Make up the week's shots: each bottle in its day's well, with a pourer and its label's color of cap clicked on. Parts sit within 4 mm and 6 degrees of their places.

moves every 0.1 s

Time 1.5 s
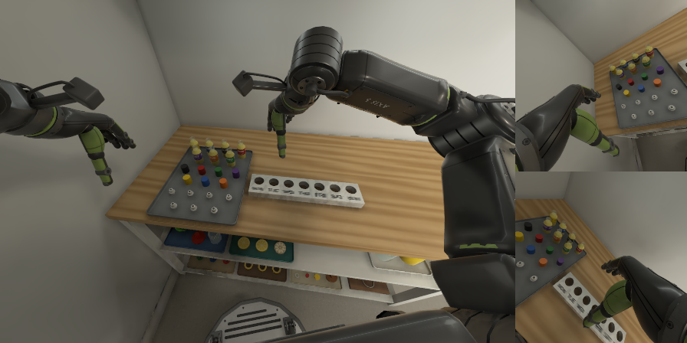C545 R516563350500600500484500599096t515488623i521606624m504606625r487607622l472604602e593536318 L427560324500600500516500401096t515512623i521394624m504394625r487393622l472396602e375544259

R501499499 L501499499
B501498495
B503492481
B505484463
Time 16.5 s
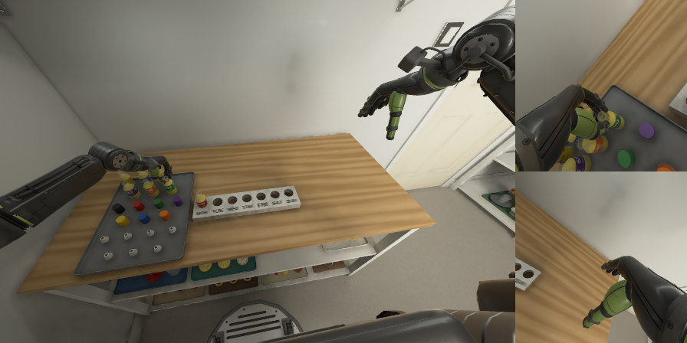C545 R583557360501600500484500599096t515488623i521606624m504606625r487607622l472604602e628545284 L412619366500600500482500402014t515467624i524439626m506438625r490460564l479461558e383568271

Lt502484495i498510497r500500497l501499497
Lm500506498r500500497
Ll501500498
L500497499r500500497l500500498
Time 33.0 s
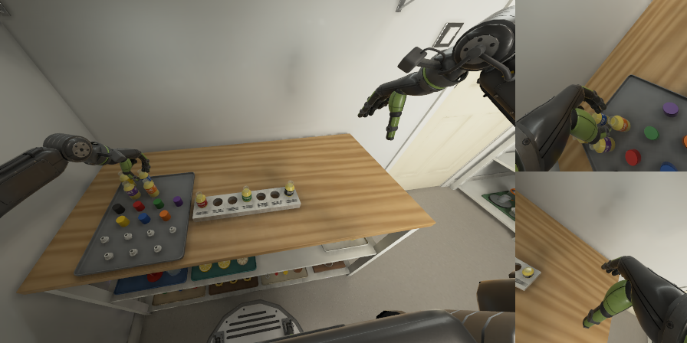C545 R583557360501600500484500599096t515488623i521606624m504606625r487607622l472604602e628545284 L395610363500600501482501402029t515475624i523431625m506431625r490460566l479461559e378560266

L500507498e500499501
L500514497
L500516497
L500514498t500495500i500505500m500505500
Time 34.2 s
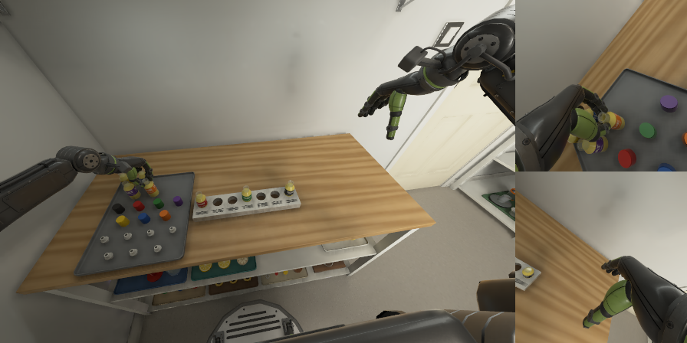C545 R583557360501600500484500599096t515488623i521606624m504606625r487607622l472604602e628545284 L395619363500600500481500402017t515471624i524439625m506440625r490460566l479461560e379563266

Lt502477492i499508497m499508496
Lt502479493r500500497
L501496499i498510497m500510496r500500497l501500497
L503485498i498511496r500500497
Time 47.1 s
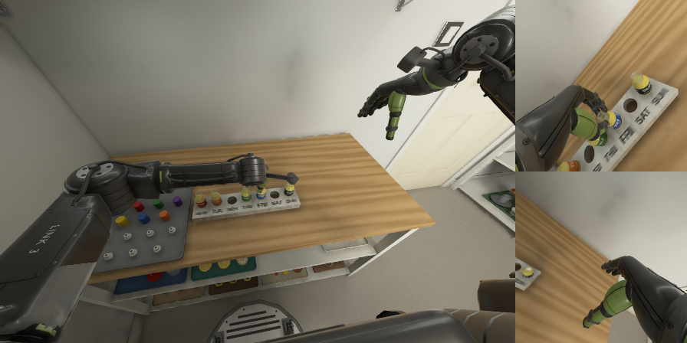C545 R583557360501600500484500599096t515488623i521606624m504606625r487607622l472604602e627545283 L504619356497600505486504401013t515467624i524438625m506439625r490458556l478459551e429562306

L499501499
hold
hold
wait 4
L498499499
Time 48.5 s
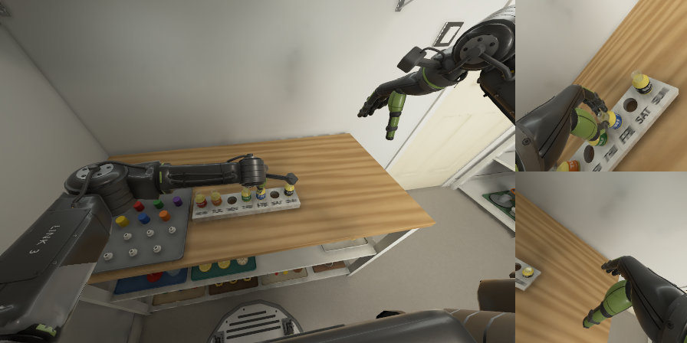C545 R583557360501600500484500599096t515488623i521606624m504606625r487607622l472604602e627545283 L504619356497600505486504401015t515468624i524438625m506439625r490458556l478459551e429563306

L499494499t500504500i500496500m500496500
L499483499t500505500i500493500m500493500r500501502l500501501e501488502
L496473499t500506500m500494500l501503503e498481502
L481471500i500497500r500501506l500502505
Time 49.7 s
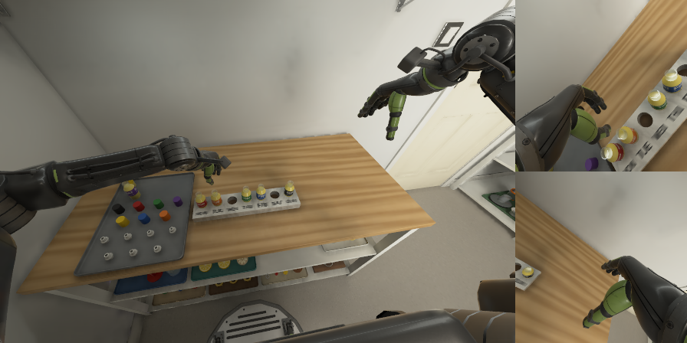C545 R583558360501600500484500599096t515488623i521606624m504606625r487607622l472604602e627545283 L463607357497600504485503401029t514475624i524431625m506431625r490460565l479461559e396554290

L446501502l500500501e471498472
Re500500500 L446501502
L446501501
L447500502499501500500
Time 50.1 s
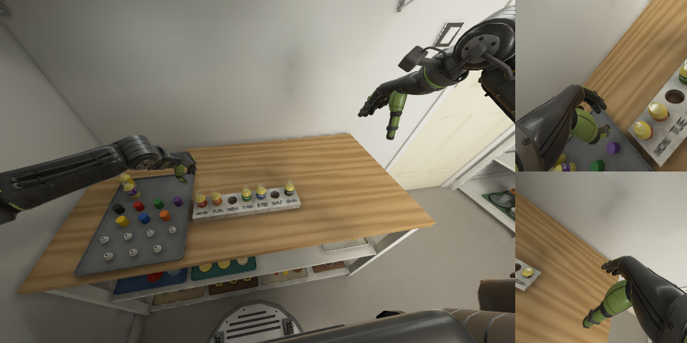C545 R583557360500600500484500599096t515488623i521606624m504606625r487607622l472604602e628545283 L437608358498600503484502401029t514475624i524431625m506431625r490460566l478461559e385553278

L447502501
L447500502
L447501502
L447501501499500500500
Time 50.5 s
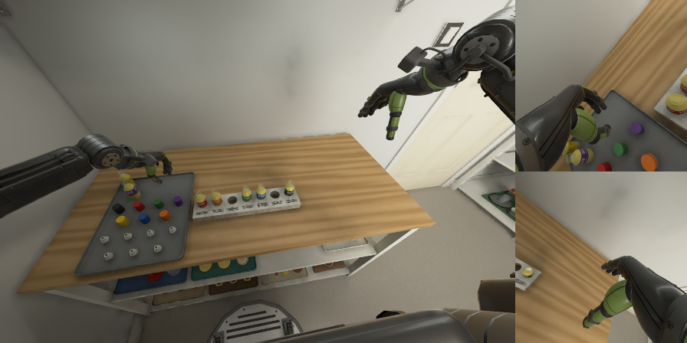C545 R583557360501600500484500599096t515488623i521606624m504606625r487607622l472604602e628545283 L415609359499600502483501401029t514475624i524431625m506431625r490460566l478461559e379554268

L447501501499501499500
L447500501
L447501501
L449501501e498499497
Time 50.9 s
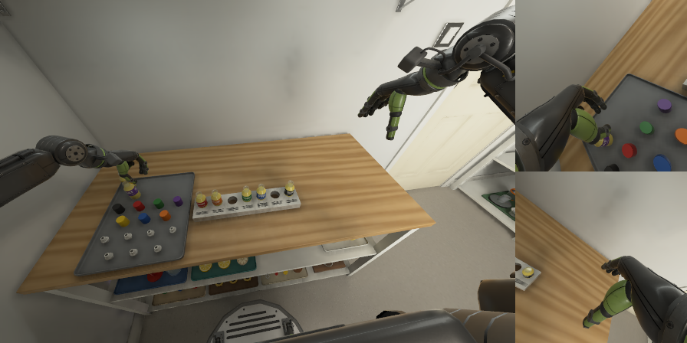C545 R583557360501600500484500599096t515488623i521606624m504606625r487607622l472604602e628545283 L392610360500600501482501402029t514475624i524431625m506431625r490460566l478461559e376555262

L451501501499501500500
L461499501
L473501500
L486500500
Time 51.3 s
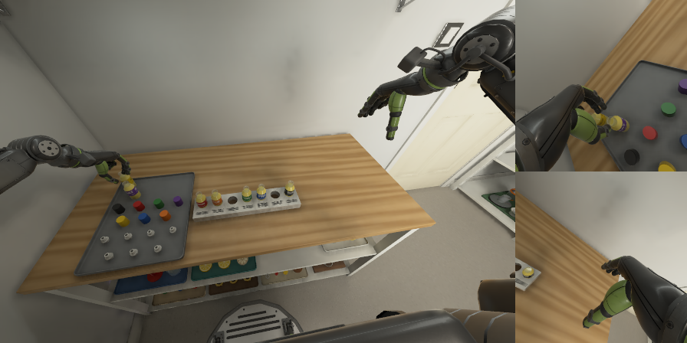C545 R583557360501600500484500599096t515488623i521606624m504606625r487607622l472604602e628545283 L377610360500600500481500402029t514475624i524431625m506431625r490460566l478461559e376555263

hold
hold
hold
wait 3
L501498499
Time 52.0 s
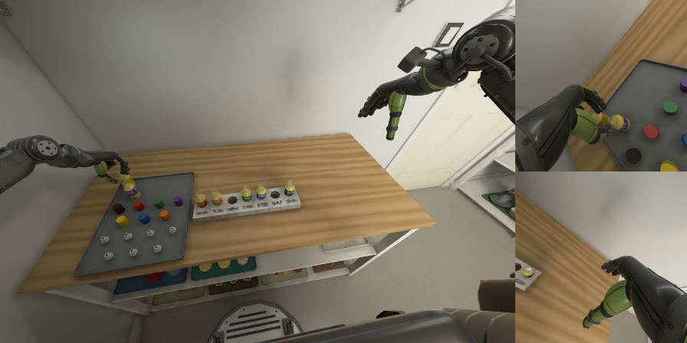C545 R583557360501600500484500599096t515488623i521606624m504606625r487607622l472604602e628545283 L377610360500600500481500402029t514475624i524431625m506431625r490460566l478461559e376556263

hold
hold
hold
L500507499
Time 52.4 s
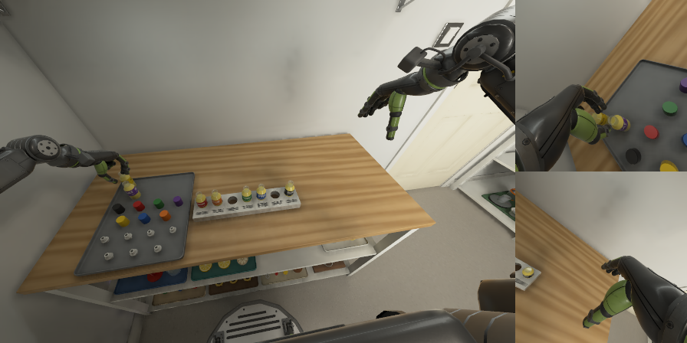C545 R583557360501600500484500599096t515488623i521606624m504606625r487607622l472604602e628545283 L377610360500600500481500402029t514475624i524431625m506431625r490460566l478461559e376556263

L500515498
L501517498
L501513499t501495500i500505500m500506500
L501511499t501499500i500501500m500501500
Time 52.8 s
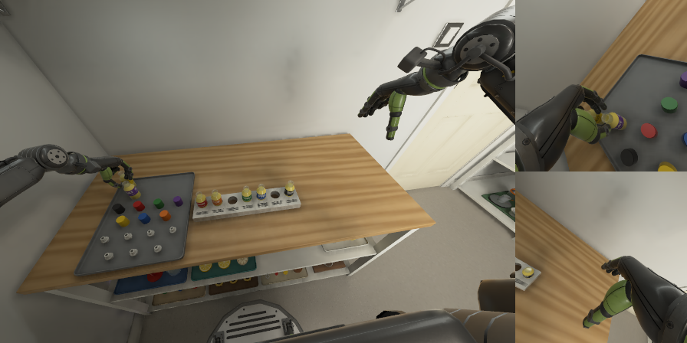C545 R583557360501600500484500599096t515488623i521606624m504606625r487607622l472604602e628545283 L377617360500600500482500402025t515473624i524433625m506433625r490460566l478461559e377558263

L501510499t501492499i499503500m500504499r500500499l500499499
L500506499t500497500i500504500m500505500r499500500l501500500
L500501499i500504500m500505500
Lt500499501i500504500m500504500r500500501l500500501
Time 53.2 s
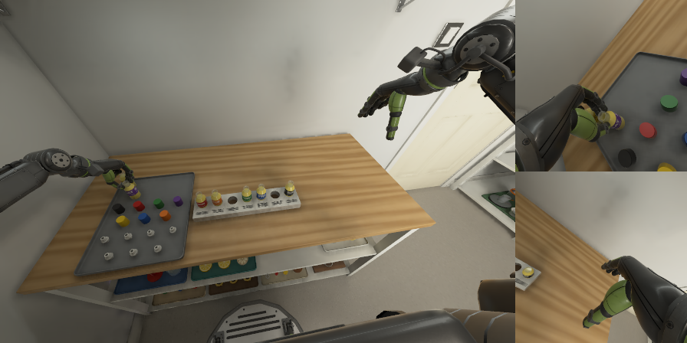C545 R583557360501600500484500599096t515488623i521606624m504606625r487607622l472604602e628545283 L377620360500600500481500402018t515470624i524436625m506438625r490460566l479461559e377559263

Lt500502501i500504500m500503500
Lt500495499i500502499m500503499
Lt501486495i499505498m500506497r500500497l501500497
Lt502477492i498508497m500509496
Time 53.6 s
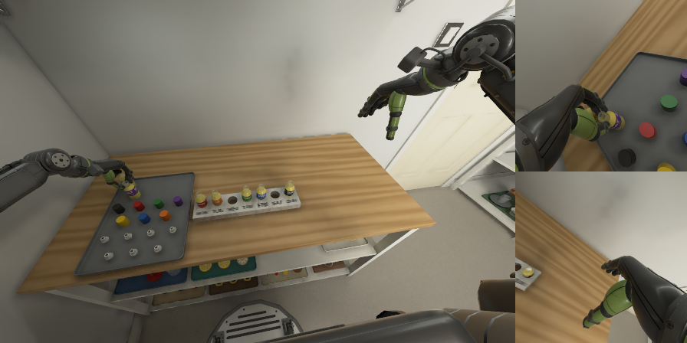C545 R583557360501600500484500599096t515488623i521606624m504606625r487607622l472604602e628545283 L377620360500600500482500402014t515468624i524438625m506440625r490460565l479461558e377559263

Lt502480493i498509497
L501496499i498511497m500510496r500500497l501500497
L503485499m500511495
L508471500r500500497
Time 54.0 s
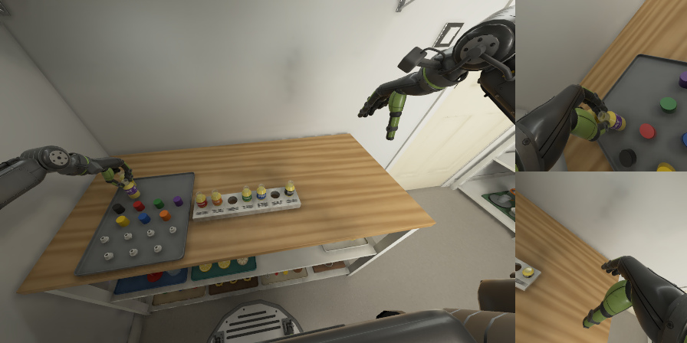C545 R583557360501600500484500599096t515488623i521606624m504606625r487607622l472604602e628545283 L378617360500600500482500402013t515468624i523438625m506440625r490460562l479461555e377559263

L521465499t502481493r500500497l500500498
L535467499e499485500
L546477499m499509496r500499497l500500498e501488504
L552486499500499500500e502491506
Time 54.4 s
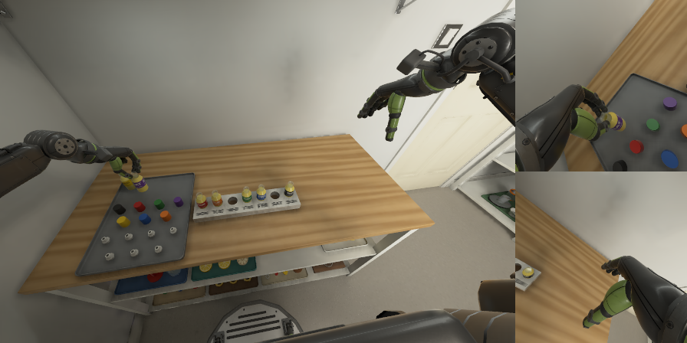C545 R583558360501600500484500599096t515488623i521606624m504606625r487607622l472604602e628545283 L394605360500600500482500402013t516468624i523438625m507441625r490460558l479461553e376554262

L554492498e504495508
L553491498t501481493r499499499l500499499e506495513
L553490498e508494516
L553491498
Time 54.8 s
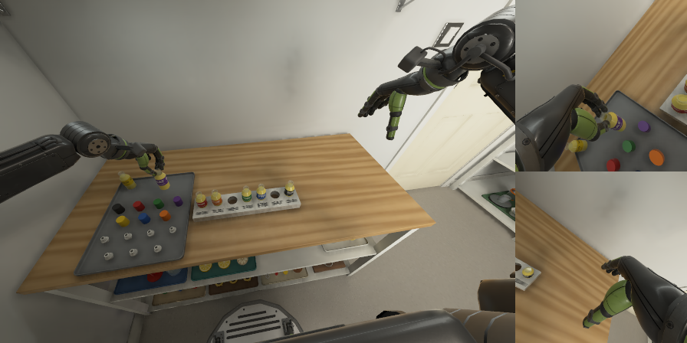C545 R583557360501600500484500599096t515488623i521606624m504606625r487607622l472604602e628545283 L417601360500600500482500402013t516468624i523438625m506441625r490459557l479460552e378550267

L554491498i499511496r500499499l500499499
L554491498500499499500
L553491498
L553491498e520492526
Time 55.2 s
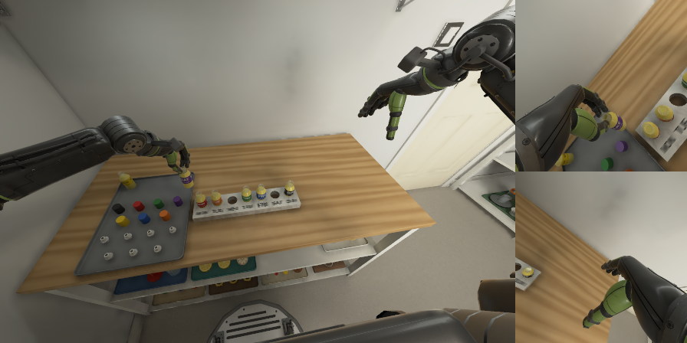C545 R583557360501600500484500599096t515488623i521606624m504606625r487607622l472604602e628545283 L437599359500600500483500401013t515467623i524439625m506441625r490458556l478459551e384549277

L553491498
L553491498
L552491498
L552492498
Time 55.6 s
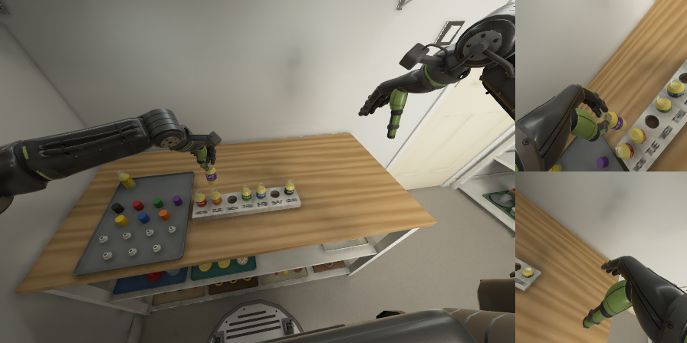C545 R583556360501600500484500599096t515488623i521606624m504606625r487607622l472604602e627545284 L463594359500600500483500401013t515467623i525439625m506441625r490458556l478459551e395545289

L552491498500499500500e535493527
L552491497e537491525
L553491497e539493523
L553493497e542495521
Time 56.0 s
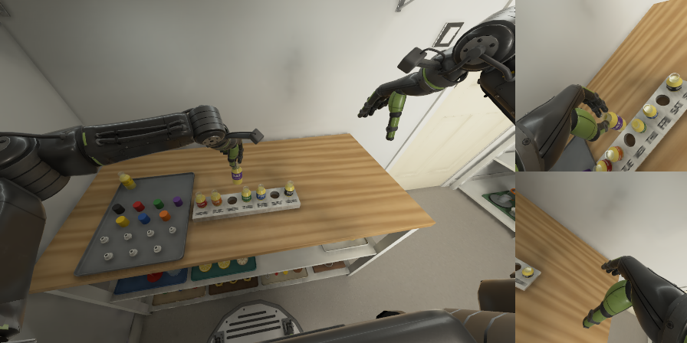C545 R583558360501600500484500599096t515488623i521606624m504606625r487607622l472604602e627545283 L486592359500600500484499401013t515467623i525438625m506441625r490458556l478459551e411544300

L552492498501499499500e543495518
L552495497e546497516
L550504497e548502514
L547515497e546508511
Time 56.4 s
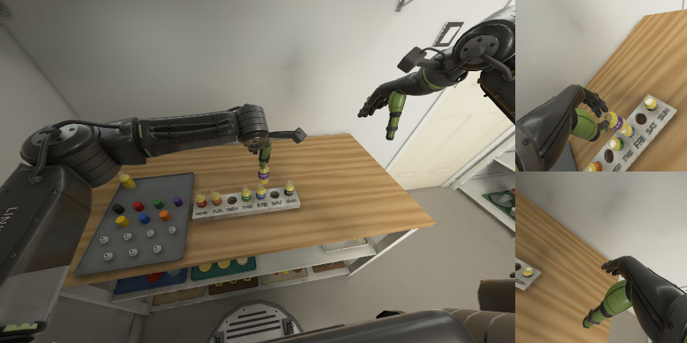C545 R583558360501600500484500599096t515488623i521606624m504606625r487607622l472604602e627545283 L509593359500600500485500401013t515467623i525438625m506441625r490458556l478459551e430542307

L536530498e535516507
L523538498
L511535498500499499500
L504525498
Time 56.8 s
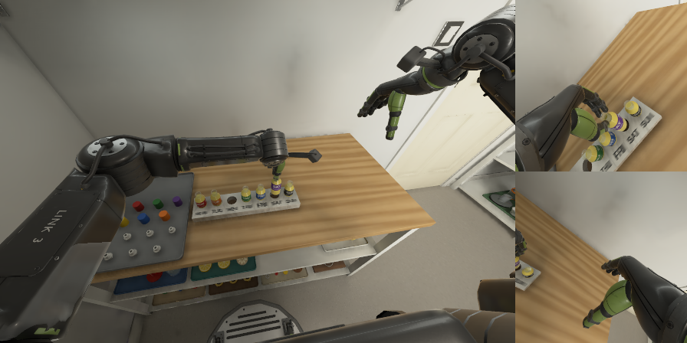C545 R583557360501600500484500599096t515488623i521606624m504606625r487607622l472604602e627545283 L518607359500600500486500401013t515467623i525438625m506441625r490458556l478459551e441550309

L500514499
hold
Lt503482494i497511496r500499499l500499500
hold
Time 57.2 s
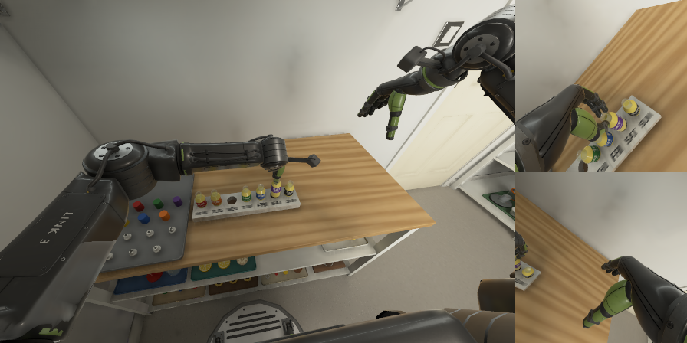C545 R583557360501600500484500599096t515488623i521606624m504606625r487607622l472604602e627545283 L518610359500600500486500401013t515467623i524438625m506441625r490458556l478458551e442553309

hold
hold
L498498499
hold
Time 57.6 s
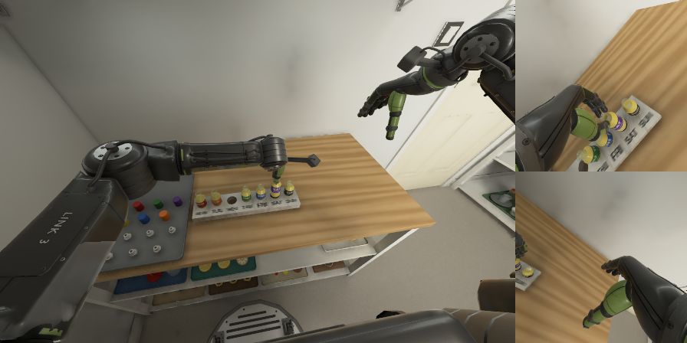C545 R583557360501600500484500599096t515488623i521606624m504606625r487607622l472604602e627545283 L518610359500600500486500401013t516468624i524438625m506441625r490457556l478458551e442553309

hold
hold
L497502499502500500500
L496506499503500499500
L497508499
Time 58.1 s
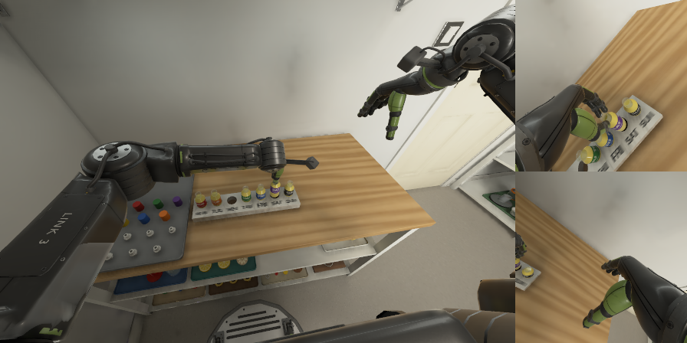C545 R583557360501600500484500599096t515488623i521606624m504606625r487607622l472604602e627545283 L517611359501600502486502401013t516468624i524438625m506441625r490457556l478458551e441554309

L499508499
L500509499
L500510499
L499510499
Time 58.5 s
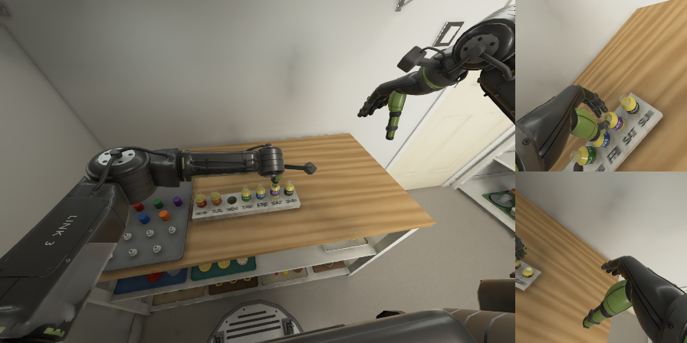C545 R583557360501600500484500599096t515488623i521606624m504606625r487607622l472604602e627545283 L517616359501600502486502401013t516468624i524438625m506441625r490457556l478458551e441556309

L499510499
hold
L498504498
hold
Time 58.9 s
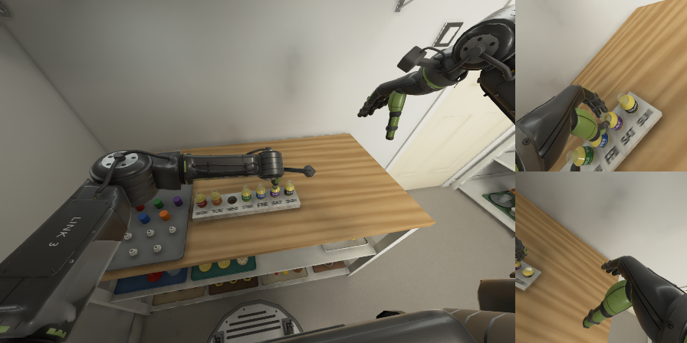C544 R583557360501600500484500599096t515488623i521606624m504606625r487607622l472604602e627545284 L517618360501600503486503401013t516468624i523439625m506441624r490457556l478458551e441558310

hold
Lt501485495i499508497m500505498
L499502499t500495498i500503499m500502499
Lt500501500i500499500m500499500
L499499499t500503500i500496500m500497500e501497500
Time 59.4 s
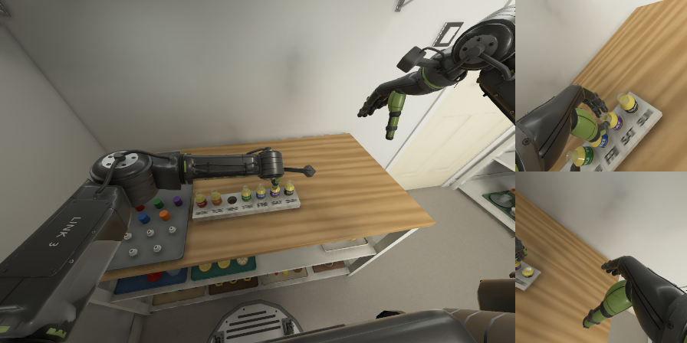C545 R583557360501600500484500599096t515488623i521606624m504606625r487607622l472604602e627545284 L517618360501600503486503401015t515470624i524439625m506441624r490457556l478458551e441558309

L498487499t500504500i500494500m500495500e501490501
L495473499t500505500i500493500m500491500r500502504l501502502e497484501
L480469501i500496501m500493501r500501504l500501503e482482499
L465475502500499500500m500495501r500502507l501502506e471484496
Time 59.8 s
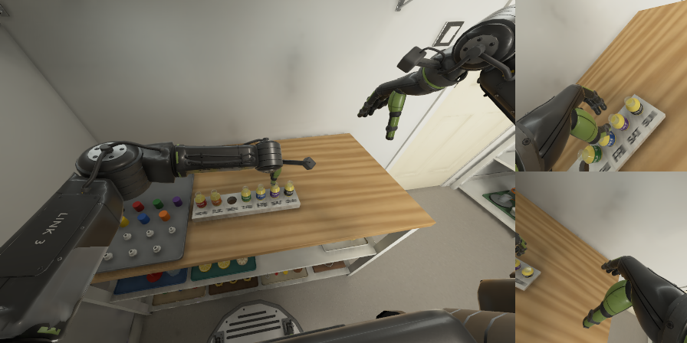C545 R583557360500600500484500599096t515488623i521606624m504606625r487607622l472604602e627545283 L514609359501600503486503401027t515475624i524431625m506433624r490459558l478459553e437552309

L453486504r500501505l500501503
L448496505500499500500r500500504l500500502
L446501505r500500502l500500502
L447501505499499500500r500500502e462500485
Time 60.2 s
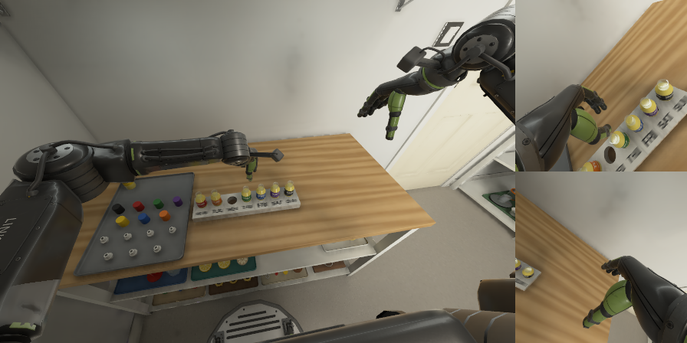C545 R583557360501600500484500599096t515488623i521606624m504606625r487607622l472604602e627545283 L496607361501600503488503401029t515476624i524431626m506431625r490459563l478460556e419550304

L447500504499498501500r500500502e463497483
L446500504r500500502l500500502e464498481
L446500505500499500500e465500479
L445501505500499500500l501500501e468499478
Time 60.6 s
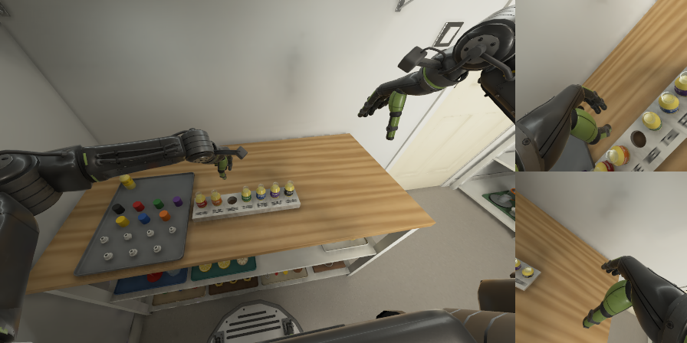C545 R583558360500600500484500599096t515488623i521606624m504606625r487607622l472604602e627545283 L470607364501600502490502401029t515476624i524431626m506431625r490459566l478460559e403550296

L446501505500498500500l501501501
L446500505
L447500504499499501500
L447500504499499501500
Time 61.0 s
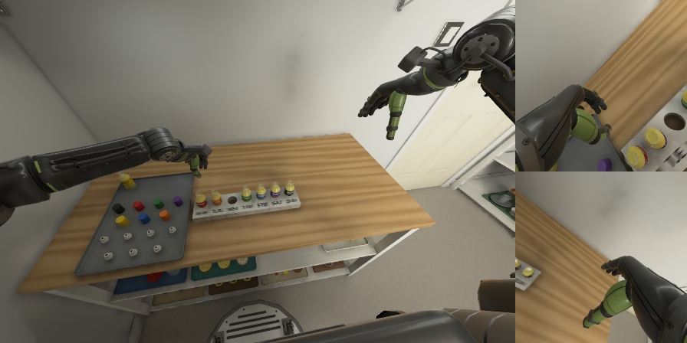C545 R583557360501600500484500599096t515488623i521606624m504606625r487607622l472604602e628545283 L447608366500600501492501400029t515476624i524431626m506431625r490460566l479461560e392550286

L446500505500498500500e482498479
L445501505
L446500504500499500500
L447501504
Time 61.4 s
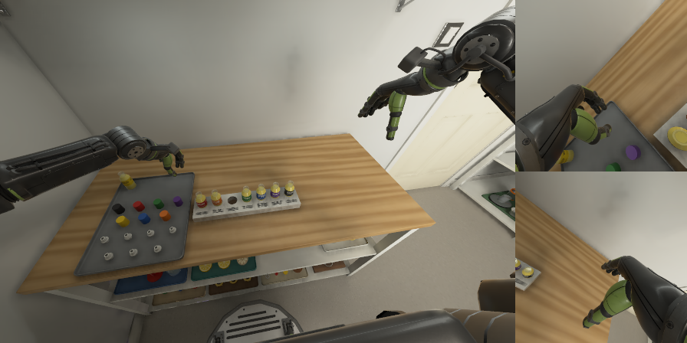C545 R583557360501600500484500599096t515488623i521606624m504606625r487607622l472604602e628545283 L424608368501600501494501400029t515476624i524431626m506431625r490460566l479461560e385550277

L447501504500498500500
L446501504
L447501504500499501500
L447500504500498501500e497500496
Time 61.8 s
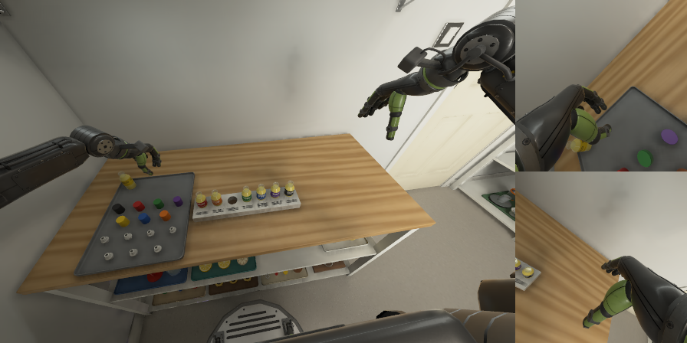C545 R583557360501600500484500599096t515488623i521606624m504606625r487607622l472604602e628545283 L404609370501600501495501400029t515476624i524431626m506431625r490460566l479461560e381552272

L448500504
L447500504500499500500
L448501504499499500500
L452502504499499501500
